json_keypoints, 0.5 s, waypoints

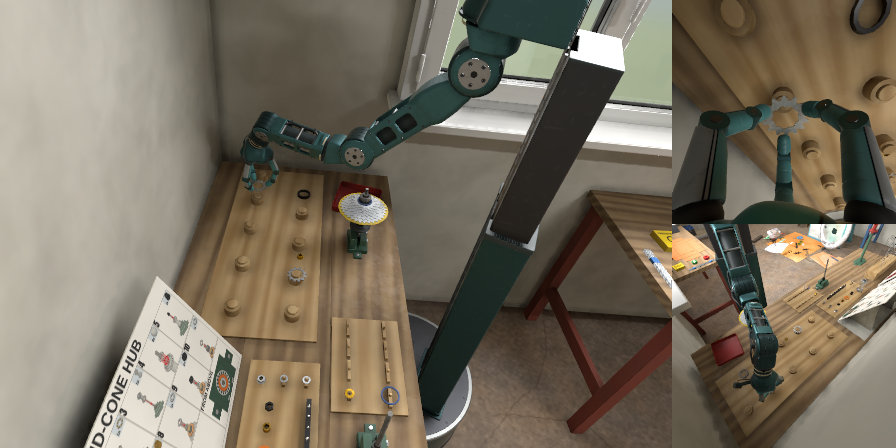R 617 11 90, 0 0 -100, -86 51 0, 44, tips 0 -27 151, 28 16 153, -28 16 153. Base. Camera -16 937 914, 27 -70 -66, -89 -44 11
{"arm": {"points": [617.1, 11.3, 209.7, 644.8, -5.1, 89.7, 589.5, 27.9, 89.7], "thumb": [0.0, -26.9, 151.4], "index": [28.4, 16.4, 152.8], "middle": [-27.5, 15.9, 152.8]}, "base": [0.0, 0.0, 0.000]}

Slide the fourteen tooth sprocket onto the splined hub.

{"arm": {"points": [617.0, 11.2, 211.6, 638.0, -1.3, 91.5, 595.6, 24.0, 91.6], "thumb": [0.0, -16.7, 147.1], "index": [7.5, 4.5, 143.8], "middle": [-6.6, 3.9, 143.8]}, "base": [-3.3, 0.0, -0.003]}
